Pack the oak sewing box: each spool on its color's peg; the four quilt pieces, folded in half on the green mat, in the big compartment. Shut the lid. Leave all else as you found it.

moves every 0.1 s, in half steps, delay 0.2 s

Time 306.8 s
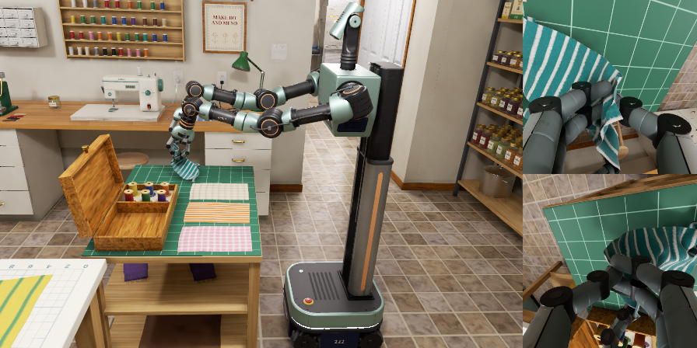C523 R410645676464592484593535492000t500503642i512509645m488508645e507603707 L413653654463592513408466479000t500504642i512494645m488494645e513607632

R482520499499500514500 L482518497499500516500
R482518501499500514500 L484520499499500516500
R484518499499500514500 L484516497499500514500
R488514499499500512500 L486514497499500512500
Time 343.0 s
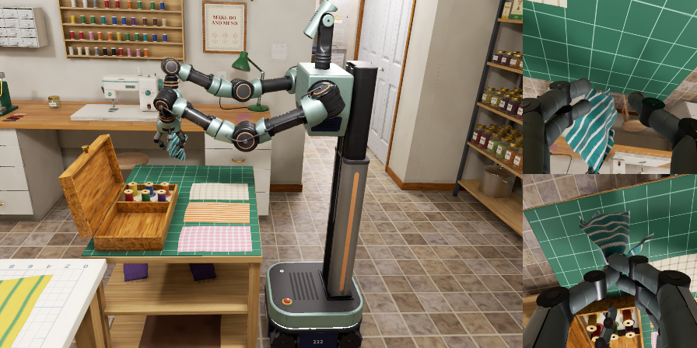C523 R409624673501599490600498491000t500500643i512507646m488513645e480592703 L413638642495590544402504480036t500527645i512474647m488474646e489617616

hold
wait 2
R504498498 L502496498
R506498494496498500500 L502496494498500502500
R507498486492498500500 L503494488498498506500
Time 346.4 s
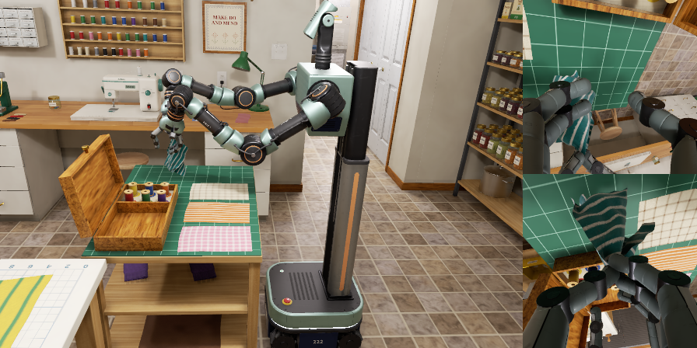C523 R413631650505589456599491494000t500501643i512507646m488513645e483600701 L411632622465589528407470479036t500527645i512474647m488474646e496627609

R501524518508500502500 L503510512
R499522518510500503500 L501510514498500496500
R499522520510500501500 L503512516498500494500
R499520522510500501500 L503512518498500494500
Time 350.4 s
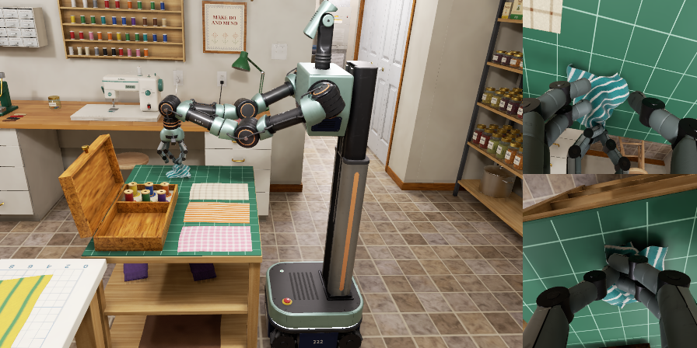C523 R408666676499598482600499493000t500501643i512507646m488513645e486615707 L413654646498599514402501478036t500527645i512474647m488474646e491617629

L502500502502500500500
L500504504506500500500i500505500m500504500
R504500500 L498506506510500501500t500496500i500505500m500504500
L497508510514500501500i500505500m500504500
R506502500 L495510512516500501500t500496500i500505500m500504500
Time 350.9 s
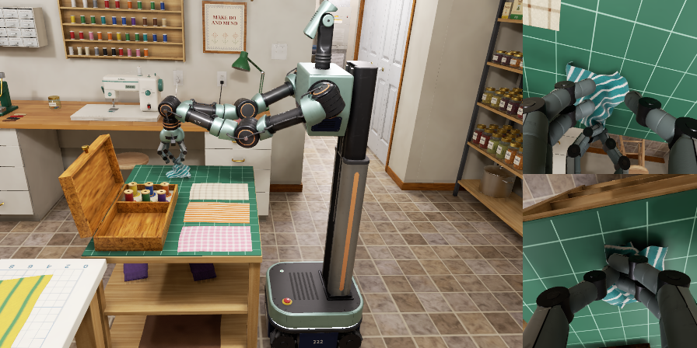C523 R408666676499598482600499493000t500501643i512507646m488513645e486615707 L413655647498599517402502478027t500523645i512479647m488478646e491617628

R506502500498500500500 L495514512518500501500t500496500i500505500m500504500
L493512512518500501500t500496501i500505500m500504501
R504500502 L495514514520500501500t500496501i500505500m500504501
R504502500498500500500 L495512514520500501500t500496500i500505500m500505500
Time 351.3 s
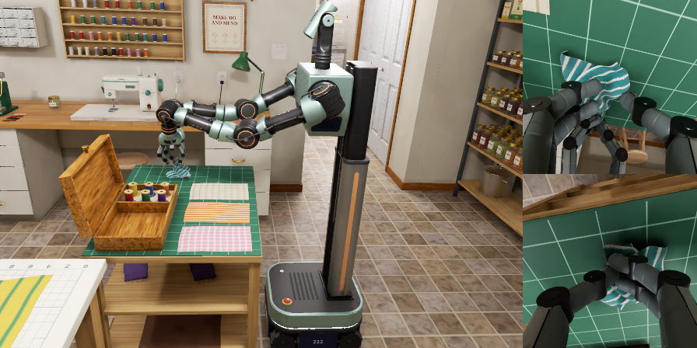C523 R408667675499598482600499493000t500501643i512507646m488513645e486615707 L411658650498596528402504478018t500518645i512485647m488483646e491617626

L495514514518500499500t500495500i500505500m500506500
R504500500 L493512514518500501500t500495500i500505500m500506500
R504500502498500500500 L495512514518500501500t500495500i500505500m500506500
R506502502 L495514512518500501500t500495500i500505500m500506500
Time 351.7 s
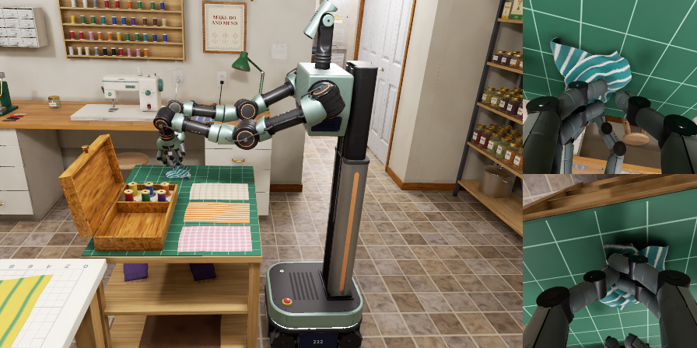C523 R408668675500598481600499493000t500501643i512507646m488513645e486615707 L409661653498591541402507479007t500513646i512490647m488488647e490617623

L495514510516500501500t500495500m500505500
R504502498 L500518506510500501500t500497499i500503499m500503499
R504502498 L502522504t500493497i500506497m500506497
L504526502502500500500t500489495i500509496m500509496
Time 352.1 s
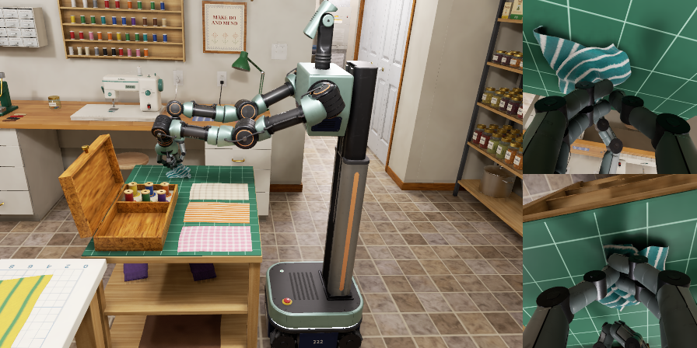C523 R409669675500598480600499493000t500501643i512507646m488513645e486616708 L408664656498585552402509480000t500507646i512495647m488495647e489615620

R506500500 L506526500t500488494i500510496m500510496
L506524498t500495498i500504499m500504499
R504500500 L504516500t500499500i500501500m500501500
R504500500 L504510500t500495498i500505498m500504498
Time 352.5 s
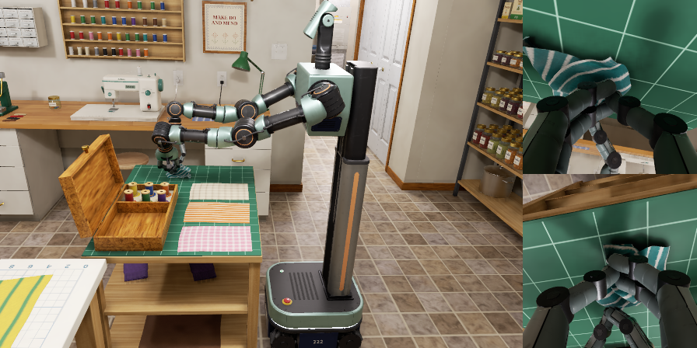C523 R409669675500598480600499493000t500501643i512507646m488513645e486616707 L408670656498585553402510481000t500504644i512498646m488498646e489614619

L504504500t500490495i500509496m500508496
Lt500488494i500510496m500509496
Lt500491496i500508497m500507497
Lt500493496i500506497m500506497
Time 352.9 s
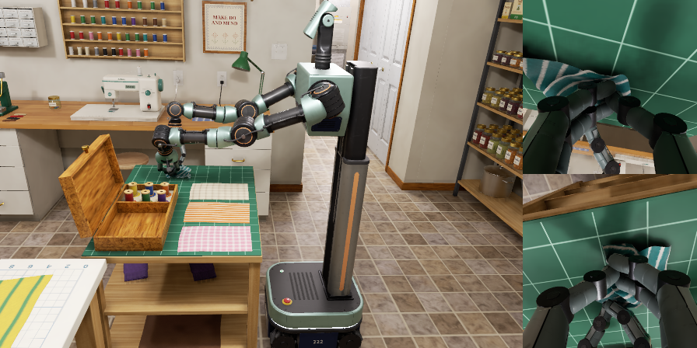C523 R409670675500598480600499493000t500501643i512507646m488513645e486616707 L407673656498585553402510480000t500504645i512498646m488498646e488613619

Lt500491496i500508497m500507497
Lt500490495i500509496m500508496
Lt500489494
L508496500i500509495m500509496
hold
L508496500
Lm500508496
L506498500
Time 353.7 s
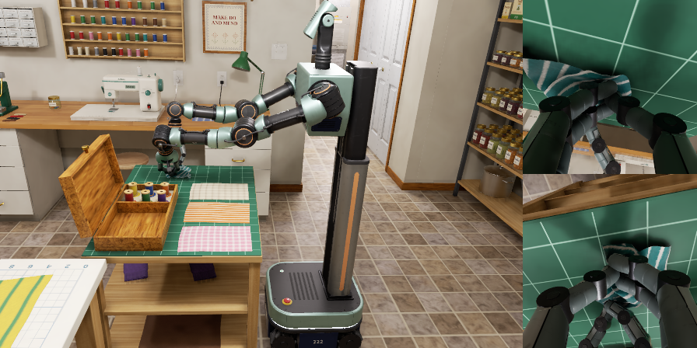C523 R409670675500598480600499493000t500501643i512507646m488513645e486616707 L408673656498585553402510480000t500504644i512499646m488498646e488614619

hold
hold
L504498500
L506500500
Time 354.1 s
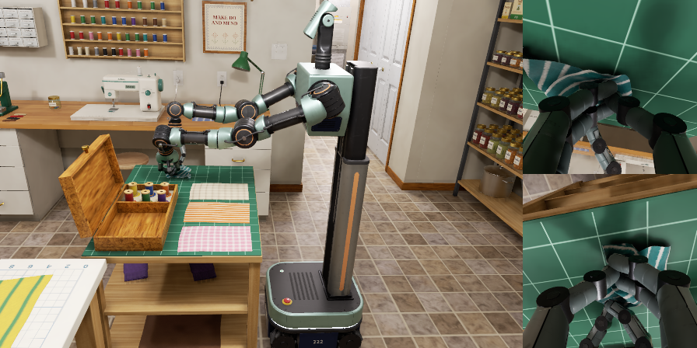C523 R409670675500598480600499493000t500501643i512507646m488513645e486616707 L408673656498585553402510480000t500504644i512499646m488498646e489614619

hold
hold
hold
L506500498
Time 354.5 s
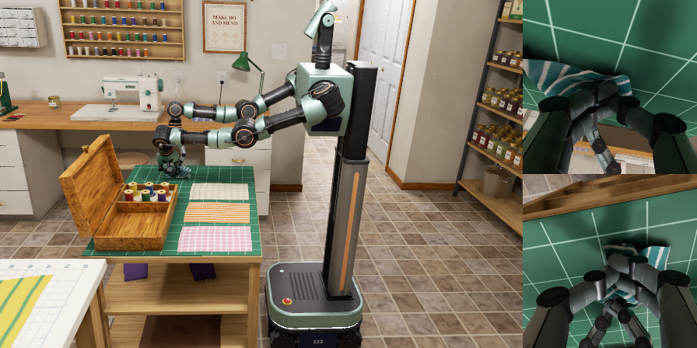C523 R409670675500598480600499493000t500501643i512507646m488513645e486616707 L408673656498585553402510481000t500504644i512499646m488498646e489614619

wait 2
L508500498
L512500499
L518500501
L524500501
L526500502
L526500502
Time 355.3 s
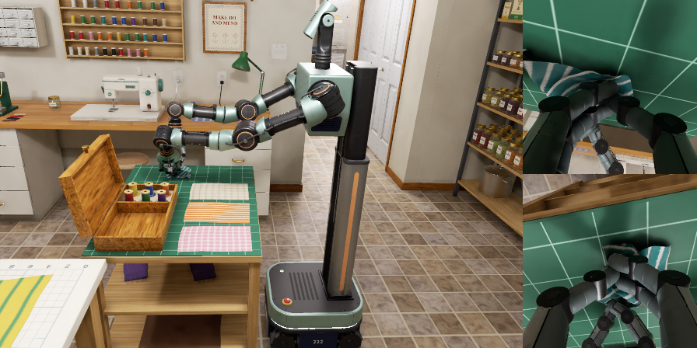C523 R409670675500598480600499493000t500501643i512507646m488513645e486616707 L409673656498585553402509480000t500504644i512499645m488498646e490618620

L526500502
L526500504
L526500504
L526500504
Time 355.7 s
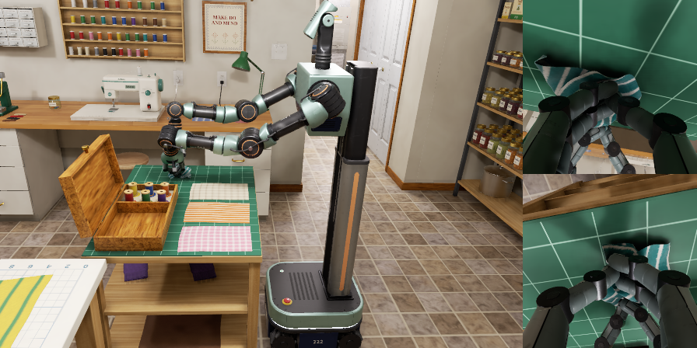C523 R409670675500598480600499493000t500501643i512507646m488513645e486616707 L413673656497585553402509480000t500504644i512499645m488498646e495625620

L526500502
L526500502
L524500503
L524500503
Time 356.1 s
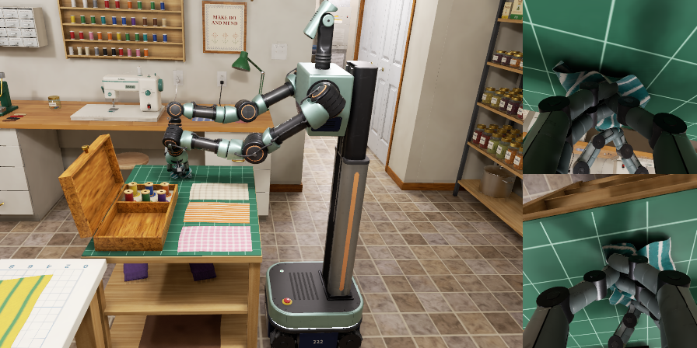C523 R409670675500598480600499493000t500501643i512507646m488513645e486616707 L418673656497585553402509480000t500504644i512500645m488498646e499631621

L526500503
L524500501
L524500501
L524500501
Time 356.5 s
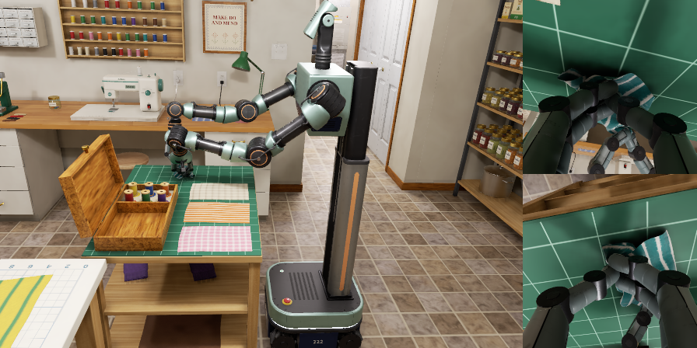C523 R409670675500598480600499493000t500501643i512507646m488513645e486616707 L422673656497585553402509480000t500504644i512500645m488498646e503635622

L524500501
L524500501
L524500501
L524500501
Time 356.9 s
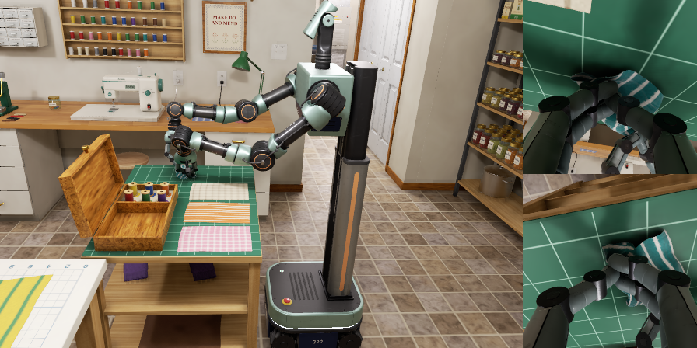C523 R409670675500598480600499493000t500501643i512507646m488513645e486616707 L426673656497585553402509480000t500504644i512500645m488498646e506639623

L524500503
L524500503
L520500503
L516500501
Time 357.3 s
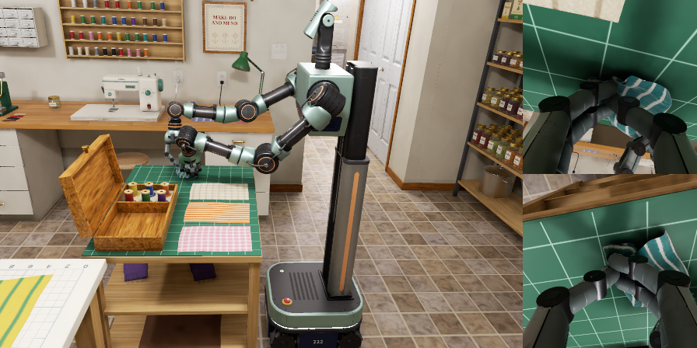C523 R409670675500598480600499493000t500501643i512507646m488513645e486616707 L431673656497585553402509480000t500504644i512500645m488498646e510642625

L512500501
hold
hold
hold
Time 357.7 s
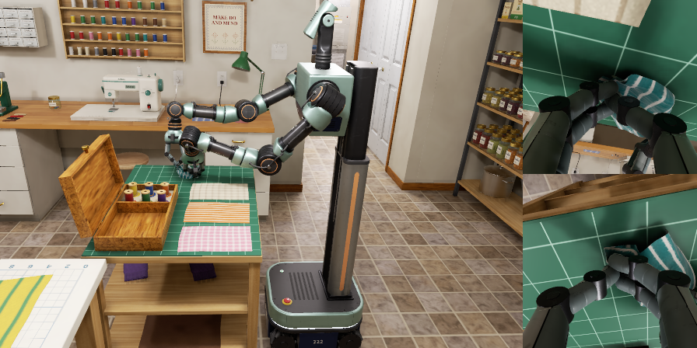C523 R409670675500598480600499493000t500501643i512507646m488513645e486616707 L434673657498585553402509480000t500504644i512500645m488498646e512644625

L504498500t500490495i500507497
L504494500t500496497i500501499m500501498
L502486502t500511500i500487501m500488500
L502478502t500521501i500483500m500483500
L500472500t500522502i500478501m500478501
L498470498i500483501m500484501
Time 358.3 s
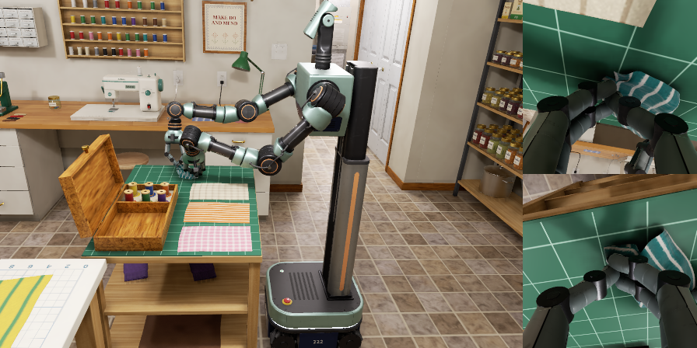C523 R409670675500598480600499493000t500501643i512507646m488513645e486616707 L434672657498585553402510480000t500505644i512497645m488496645e512644625

L494470496496502500500
L490474495490502499500
L486478493486500497500
L482480493482500495500
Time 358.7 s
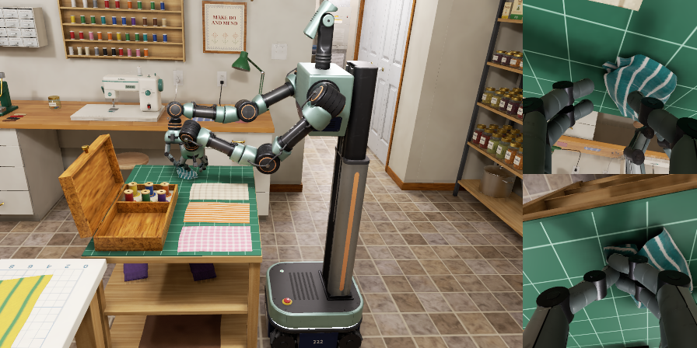C523 R409670675500598480600499493000t500501643i512507646m488513645e486616707 L433666656498585552402510481034t500526646i512476646m488475646e510642626

L480482491482500495500
L480484491482502497500
L481482489480502497500
L481480489480500497500
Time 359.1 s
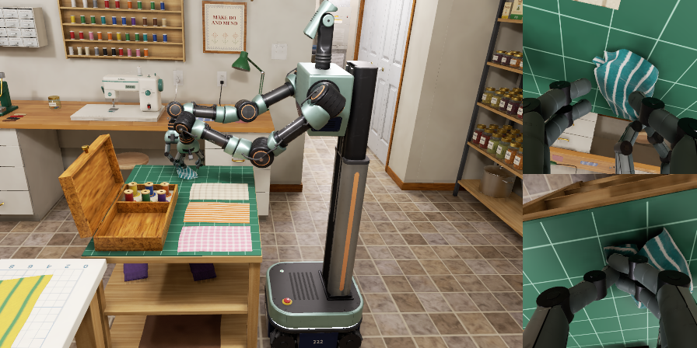C523 R409670675500598480600499493000t500501643i512507646m488513645e486616707 L429663654501591542403510480036t500527646i512474647m488474646e504636627

L479482489482500497500
L481484489482500497500
L482484491482500497500
L484486493486500497500
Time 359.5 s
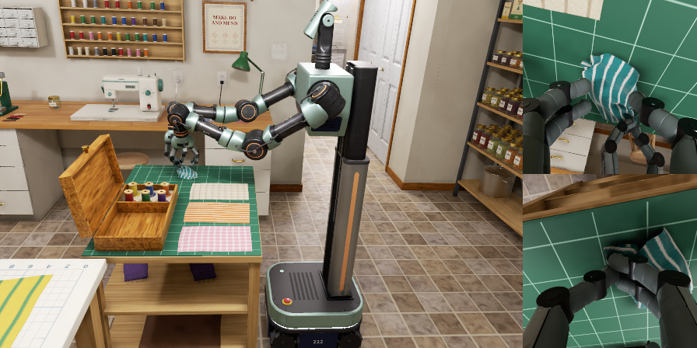C523 R409670675500598480600499493000t500501643i512507646m488513645e486616707 L425660652504596529403510479036t500527646i512474647m488474646e498628629

L490490493490500497500
L494492494494500500500
hold
hold
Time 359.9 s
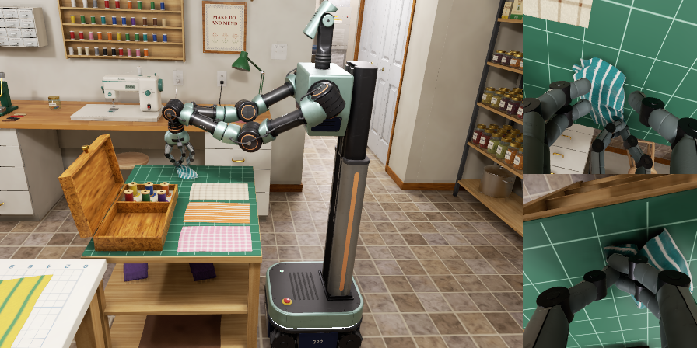C523 R409670675500598480600499493000t500501643i512507646m488513645e486616707 L421657650506598519403510478036t500527646i512474647m488474646e494621630

hold
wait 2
L500498500
hold
L502498500
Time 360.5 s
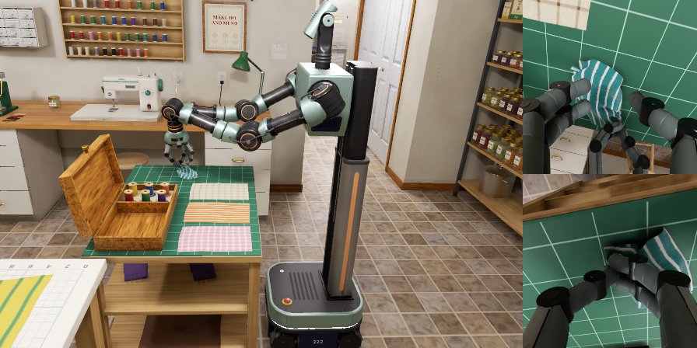C523 R409670675500598480600499493000t500501643i512507646m488513645e486616707 L420657649506598518403510478036t500527646i512474647m488474646e494621630

hold
hold
B499500500
B491499500
B479498500
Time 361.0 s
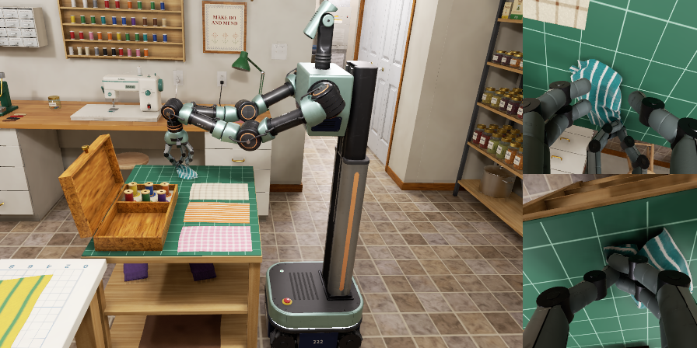C523 R409670675500598480600499493000t500501643i512507646m488513645e486616707 L420657649506598518403510478036t500527646i512474647m488474646e493620630

B470498500
L514490503 B474499499
B486499499
hold
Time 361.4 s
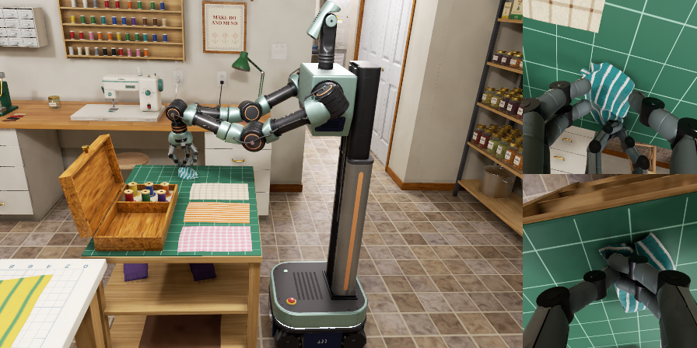C523 R415670676500598480600498493000t500501643i512507646m488513645e494617708 L427658650507598518403510478036t500527646i512474647m488474646e501621631

hold
hold
hold
hold
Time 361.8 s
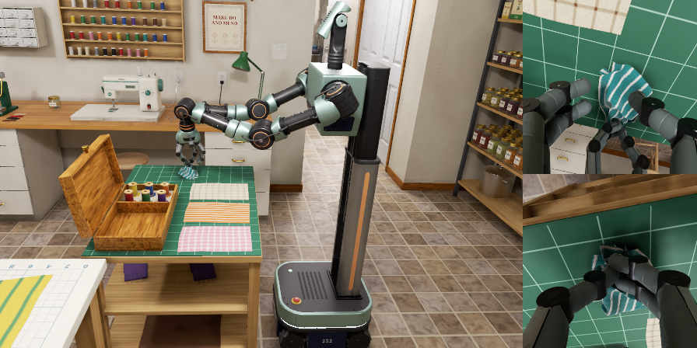C523 R420670677500598480600499493000t500501643i512507646m488513645e497615709 L431657651506598518403510478036t500527646i512474647m488474646e504620631

hold
hold
hold
hold
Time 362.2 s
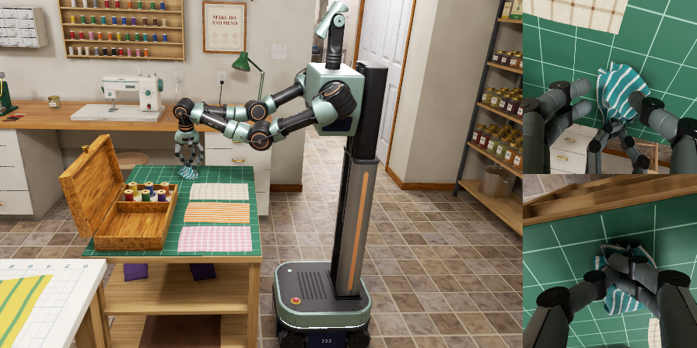C523 R420669677500598480600499493000t500501643i512507646m488513645e497617709 L431657651506598518403510478036t500527646i512474647m488474646e504620631

hold
hold
L504500502t500498500i500502500m500501500
L500504504498502502500
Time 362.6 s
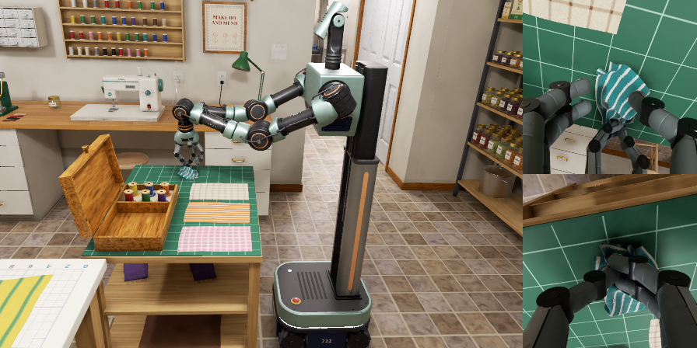C523 R419670677500598480600499493000t500501643i512507646m488513645e497616709 L430657651506598518403510478036t500527646i512474647m488474646e504620631

L496508504494502504500t500493498i500505499m500505499
L494512506492504504500t500498500i500501500m500501500
L493516510490504503500t500494498i500504499m500504499
L493520510490506505500t500502501i500499501m500500501
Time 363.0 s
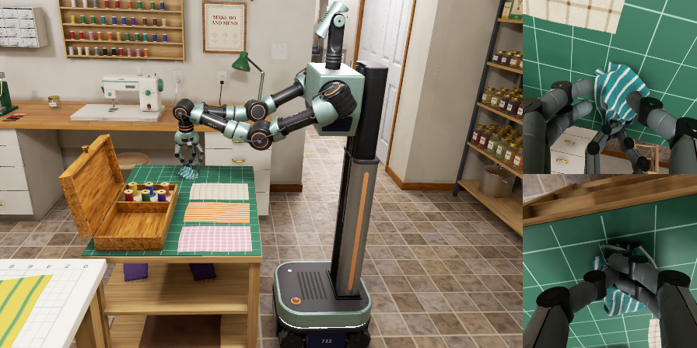C523 R420670677500598480600499493000t500501643i512507646m488513645e497616709 L430658651505599516403509479031t500524645i512476646m488476646e504620632

L491520510490506505500
L489522509490504505500
L491520510490504505500
L496522508490504505500t500501500
